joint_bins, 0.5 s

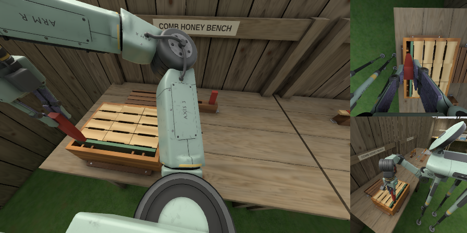R joints -5 118 -63 101 -56 108 29, 395 369 276, 1 0 -100, 100 0 1, 19. Torso joints 612. Base. Head 8 49. Camera 233 11 519, 65 9 -75, 14 -99 0

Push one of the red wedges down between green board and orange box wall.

128 127 127 130 127 126 129 19 128 128 128 128 128 128
